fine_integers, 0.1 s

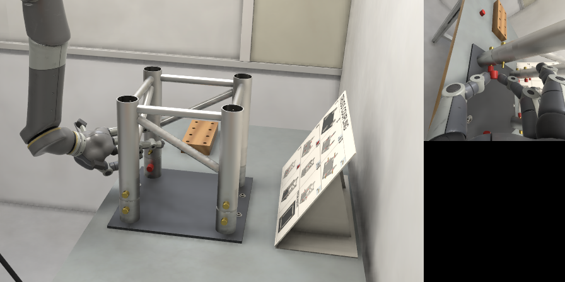R 555 127 92, 61 64 -47, 63 -3 78, 13, tips 0 -20 175, 30 95 176, 0 16 177, -30 95 176. Base. Camera 873 -1245 775, -7 91 -41, 99 9 4
55455,12704,9238,15138,20847,15380,1298,0,-2047,17532,3034,9469,17595,0,1582,17739,-3035,9488,17592,0,0,0

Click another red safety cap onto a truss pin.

57772,12808,9463,14859,20205,15535,1,0,-1697,17432,3034,9723,17492,0,1132,17640,-3034,9777,17494,5,0,-3
